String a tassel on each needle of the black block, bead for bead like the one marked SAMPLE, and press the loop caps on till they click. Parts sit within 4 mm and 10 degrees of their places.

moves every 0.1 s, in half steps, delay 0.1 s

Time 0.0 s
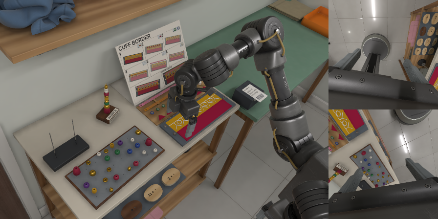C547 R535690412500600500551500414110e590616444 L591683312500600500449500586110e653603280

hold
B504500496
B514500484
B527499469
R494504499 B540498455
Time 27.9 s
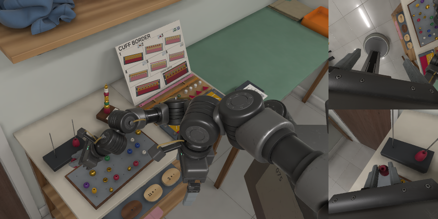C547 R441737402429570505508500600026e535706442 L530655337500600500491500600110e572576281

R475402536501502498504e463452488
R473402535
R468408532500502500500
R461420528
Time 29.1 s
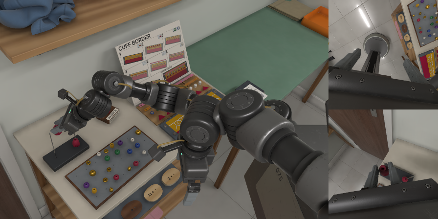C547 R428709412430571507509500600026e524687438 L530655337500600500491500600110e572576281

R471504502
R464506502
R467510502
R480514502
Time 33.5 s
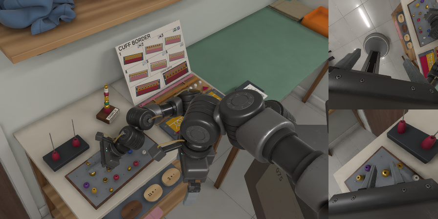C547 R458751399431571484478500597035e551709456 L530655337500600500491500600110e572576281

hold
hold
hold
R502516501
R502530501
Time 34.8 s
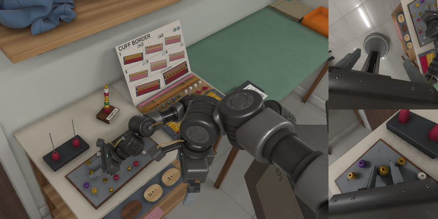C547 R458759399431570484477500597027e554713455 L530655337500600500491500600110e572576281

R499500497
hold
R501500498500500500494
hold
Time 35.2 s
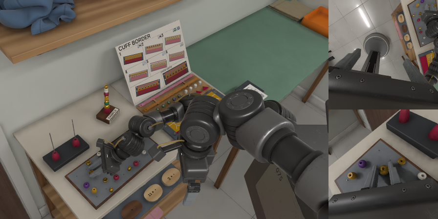C547 R458759399431570484477500597026e554713455 L530655337500600500491500600110e572576281

hold
R500482500
R499462502
R496434511
R491416525501498498500
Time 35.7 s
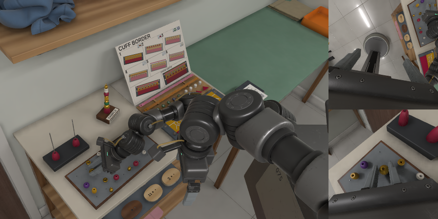C547 R458754400431570484477500597026e552710457 L530655337500600500491500600110e572576281

R486414545499496497500
R482422563498496499500
R480424576500496500500
R479426578500494500500
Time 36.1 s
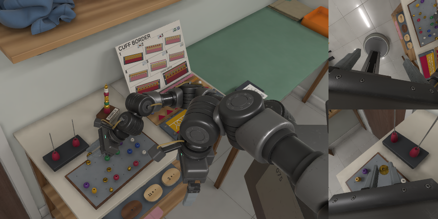C547 R455736410432571482475500597026e550698463 L530655337500600500491500600110e572576281

R478426575500494500500
R478428570500494500500
R472430565
R466438555500496500500
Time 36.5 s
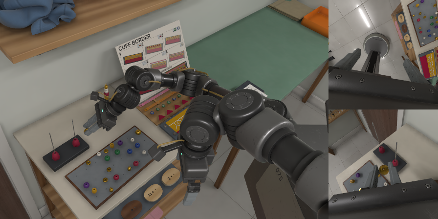C547 R450720427432571479471500596026e549687467 L530655337500600500491500600110e572576281

R461458528
R465480505
R478494494
R492498498
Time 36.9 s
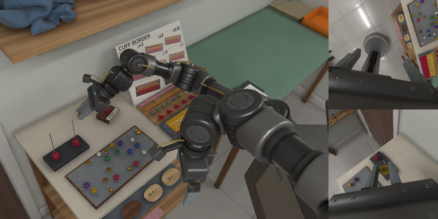C547 R443713432433571478469500595026e544683465 L530655337500600500491500600110e572576281

hold
hold
R489502496
R475504491
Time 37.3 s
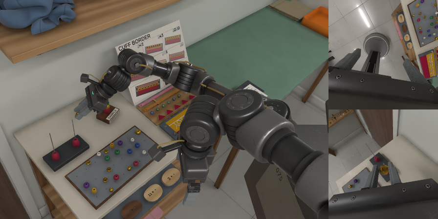C547 R442712432433571478469500595026e543683464 L530655337500600500491500600110e572576281

R471508486
R476512489 L499500497
R489516496
R498522499
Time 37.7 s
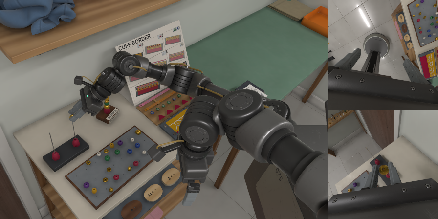C547 R437715430433571478469500595026e540684461 L530655337500600500491500600110e572576281

R502536504
R501552503
R500564500
R500566500
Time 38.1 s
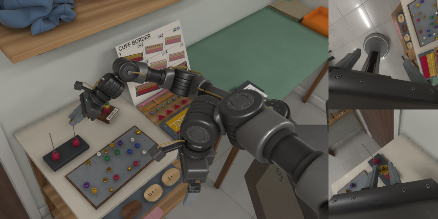C547 R437724430433571478469500595026e542689461 L530655337500600500491500600110e572576281

R500566500
R500566500
R502562501
R502556501 L500500500
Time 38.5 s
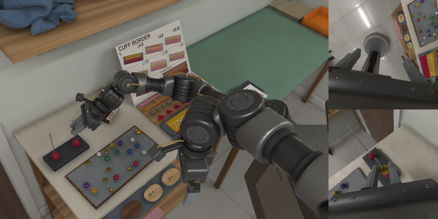C547 R437738430433571478469500595026e544695459 L530655337500600500491500600110e572576281

R500542500
R500526500500500500510
R500510500
hold
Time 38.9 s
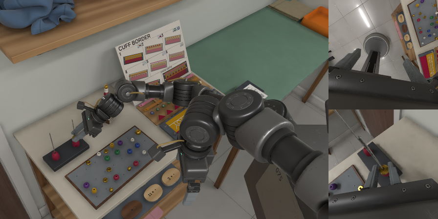C547 R437746430433571478469500595034e544698458 L530655337500600500491500600110e572576281

R501500498
hold
R501500498
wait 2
R511492504e506504506
R526484508
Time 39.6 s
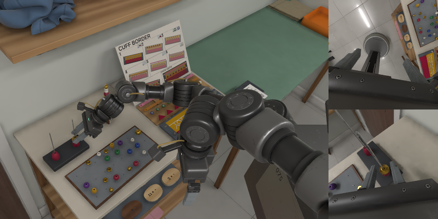C547 R437746430433571478469500595036e545698459 L530655337500600500491500600110e572576281

R546474512
R565470515500502500500
R580480505500504500500
R589494493500508500500
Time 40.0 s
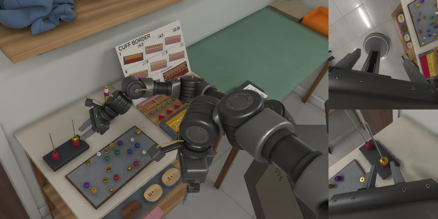C547 R448741432432571479470500596036e556696468 L530655337500600500491500600110e572576281

R591504494500510500500
R589508505500512500500
R586510526500512500500
R581512544498512499500
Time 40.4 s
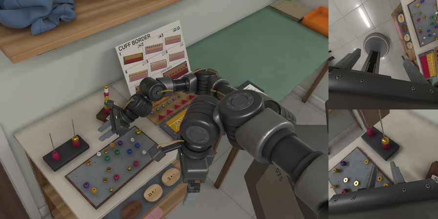C547 R468742433431570485478500598036e571692478 L530655337500600500491500600110e572576281

R578510554498512499500
R578510554500512500500
R578510554500512500500
R576510553500512500500
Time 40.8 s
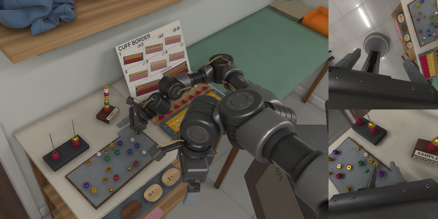C547 R485744444430571491488500599036e586676487 L530655337500600500491500600110e572576281

R567516548500510500500
R557524542500508500500
R533530526500506500500
R514530512
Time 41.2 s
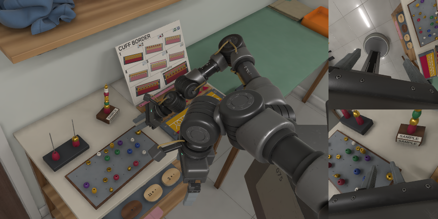C547 R499748454429571496495500600036e589661489 L530655337500600500491500600110e572576281

R505522503
R502506501
hold
hold
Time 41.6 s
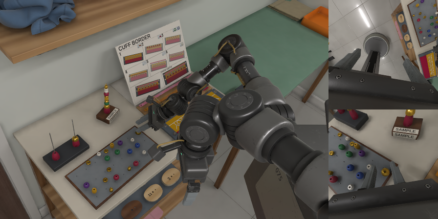C547 R500752455429571496495500600036e589663489 L530655337500600500491500600110e572576281

hold
R500500500
R500508500
R503522499
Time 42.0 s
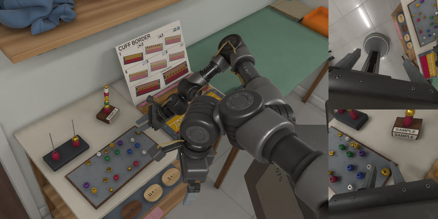C547 R500752455429571497495500600036e589664489 L530655337500600500491500600110e572576281

R503532499
R501532498
R501524498
hold
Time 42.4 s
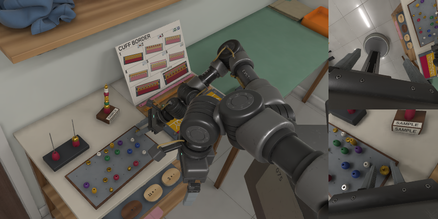C547 R500759454429571497495500600036e590670488 L530655337500600500491500600110e572576281

hold
R499498497
R498498499500500500486
hold
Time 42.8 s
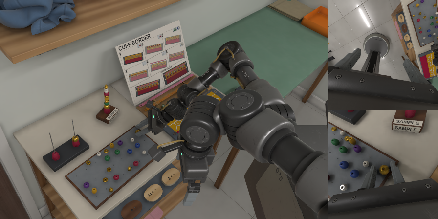C547 R500759454429571497495500600036e590671488 L530655337500600500491500600110e572576281

R500500500
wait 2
R501500498500500500494
hold
R500500500
hold
R500492500
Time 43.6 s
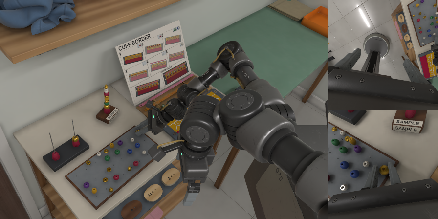C547 R500759454429571497495500600025e590671488 L530655337500600500491500600110e572576281

R500478500
R495456497
R484434491
R466430476500502500500
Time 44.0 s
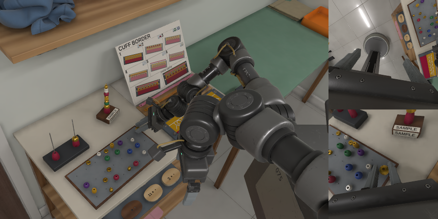C547 R498750454429571497495500600025e589664489 L530655337500600500491500600110e572576281

R442442460500504500500
R427454454500506500500
R423460453
R421462452501504498500
